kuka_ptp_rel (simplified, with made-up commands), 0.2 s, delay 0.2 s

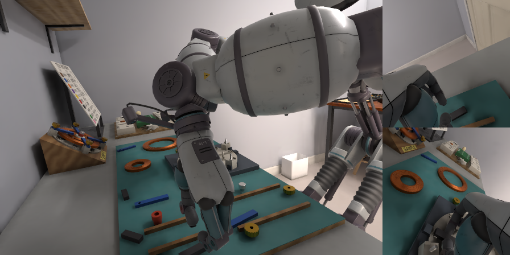R joints 137 9 -118 86 98 -102 162, 738 2 33, -2 0 -100, -3 -100 0, 2, tips 24 42 133, 27 71 135, 9 56 78. L joints 128 42 -103 85 75 -103 142, 831 335 52, 8 -12 -99, 16 -98 14, 7, tips 24 -38 133, 26 -78 135, 8 -54 92. Torso joints 363. Base. Camera 923 626 313, -30 -92 -25, -94 33 -9

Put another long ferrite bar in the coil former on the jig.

R: PTP_REL {A1 -0.05, A2 -0.01, A3 -0.02, A4 -0.14, A5 -0.02, A6 0.02, A7 -0.14}
R: GRIP(0.0)
L: PTP_REL {A1 -0.82, A2 -0.23, A3 0.01, A4 -0.45, A5 -0.45, A6 0.55, A7 0.07}
L: GRIP(7.2)
